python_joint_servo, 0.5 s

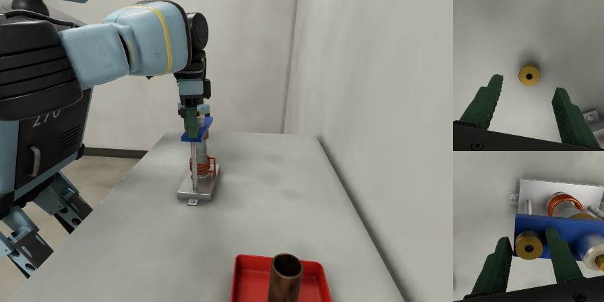R joints 121 22 -85 95 -83 96 -125, 489 -66 1043, 1 1 -100, -31 95 1, 38. L joints 124 46 -110 119 -90 76 127, 427 203 916, 0 1 -100, 82 -57 -1, 55. Torso joints 433. Base. Camera 636 -626 1251, -11 90 -42, 99 12 1
right.servo_j([2.110, 0.391, -1.485, 1.658, -1.446, 1.680, -2.181])
right.gripper.move(0.038)
left.servo_j([2.166, 0.804, -1.928, 2.075, -1.570, 1.327, 2.216])
left.gripper.move(0.055)
torso.move(0.433)
base.move(0.000, 0.000, 0.000)

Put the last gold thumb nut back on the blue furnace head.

right.gripper.move(0.000)
